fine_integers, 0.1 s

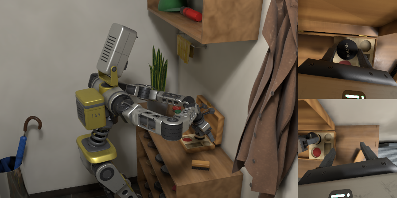R 450 -334 161, 50 0 -86, 0 -100 0, 77. L 546 -145 67, 35 -14 -93, -38 -93 0, 62. Base. Camera -513 -1515 1054, 42 81 -41, 88 -47 -1
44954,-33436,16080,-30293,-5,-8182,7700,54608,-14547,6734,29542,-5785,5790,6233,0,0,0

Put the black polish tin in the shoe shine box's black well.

44949,-33432,16083,-30293,-7,-8182,7700,54611,-14477,6432,29538,-5784,5795,5000,-3,1,3
